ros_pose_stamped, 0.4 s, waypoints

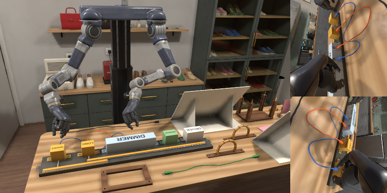R 517 -422 92, 36 -36 -86, 46 87 -17, 13, tips 15 27 125, 15 67 125, 7 44 74, -10 40 66, -21 39 59. L 510 -39 84, 44 28 -86, -52 86 1, 13, tips 15 -27 124, 15 -67 126, 7 -43 74, -10 -40 66, -21 -39 59. Base. Camera 1483 -262 704, -88 25 -41, 27 96 3
right_pose: {position: {x: 0.5171, y: -0.4220, z: 0.0918}, orientation: {x: 0.211, y: 0.940, z: -0.142, w: 0.225}}
right_gripper: {position: 0.0128}
right_thumb: {thumb_x: 0.0152, thumb_y: 0.0274, thumb_z: 0.1246}
right_index: {index_x: 0.0149, index_y: 0.0665, index_z: 0.1253}
right_middle: {middle_x: 0.0065, middle_y: 0.0439, middle_z: 0.0741}
right_ring: {ring_x: -0.0098, ring_y: 0.0403, ring_z: 0.0657}
right_little: {little_x: -0.0214, little_y: 0.0387, little_z: 0.0591}
left_pose: {position: {x: 0.5104, y: -0.0386, z: 0.0837}, orientation: {x: -0.257, y: 0.928, z: 0.079, w: 0.257}}
left_gripper: {position: 0.0128}
left_thumb: {thumb_x: 0.0148, thumb_y: -0.0274, thumb_z: 0.1243}
left_index: {index_x: 0.0147, index_y: -0.0669, index_z: 0.1258}
left_middle: {middle_x: 0.0067, middle_y: -0.0434, middle_z: 0.0737}
left_ring: {ring_x: -0.0099, ring_y: -0.0398, ring_z: 0.0664}
left_little: {little_x: -0.0210, little_y: -0.0389, little_z: 0.0595}
base: {forward: 0.0000, left: 0.0000, turn_left: 0.000}

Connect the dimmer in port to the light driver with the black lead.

right_pose: {position: {x: 0.5011, y: -0.4244, z: 0.0943}, orientation: {x: 0.408, y: 0.877, z: -0.153, w: 0.204}}
right_gripper: {position: 0.0134}
right_thumb: {thumb_x: 0.0150, thumb_y: 0.0271, thumb_z: 0.1249}
right_index: {index_x: 0.0149, index_y: 0.0670, index_z: 0.1257}
right_middle: {middle_x: 0.0064, middle_y: 0.0442, middle_z: 0.0734}
right_ring: {ring_x: -0.0098, ring_y: 0.0404, ring_z: 0.0658}
right_little: {little_x: -0.0210, little_y: 0.0388, little_z: 0.0593}
left_pose: {position: {x: 0.4883, y: 0.0103, z: 0.0770}, orientation: {x: -0.455, y: 0.851, z: 0.128, w: 0.229}}
left_gripper: {position: 0.0126}
left_thumb: {thumb_x: 0.0150, thumb_y: -0.0267, thumb_z: 0.1242}
left_index: {index_x: 0.0146, index_y: -0.0666, index_z: 0.1257}
left_middle: {middle_x: 0.0066, middle_y: -0.0440, middle_z: 0.0733}
left_ring: {ring_x: -0.0100, ring_y: -0.0399, ring_z: 0.0658}
left_little: {little_x: -0.0208, little_y: -0.0389, little_z: 0.0595}
base: {forward: 0.0002, left: 0.0000, turn_left: 0.000}
